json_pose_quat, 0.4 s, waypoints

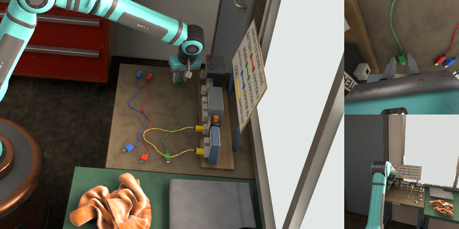R 795 200 22, -8 26 -96, -95 -30 0, 30. Camera 673 -1550 1312, 5 77 -64, 99 2 10
{"arm": {"position": [0.795, 0.200, 0.022], "rotation": [0.081, -0.800, 0.584, 0.111], "gripper": 0.030}}

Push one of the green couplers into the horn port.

{"arm": {"position": [0.795, 0.200, 0.017], "rotation": [0.085, -0.800, 0.583, 0.112]}}
